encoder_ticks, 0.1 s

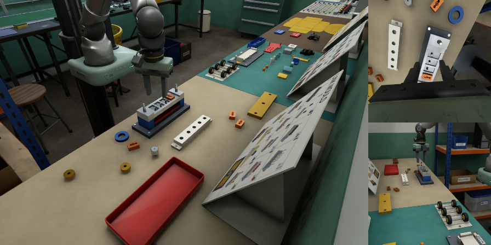R joints -7 36 -31 91 21 59 38, 578 -140 135, 0 0 -100, -93 -36 0, 46. Torso joints 473. Camera 1042 -588 516, -48 62 -63, 79 61 0
1966,2453,1692,3088,2286,2717,2486,46,473

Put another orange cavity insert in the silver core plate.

2052,2481,1723,3029,2275,2739,2340,54,473
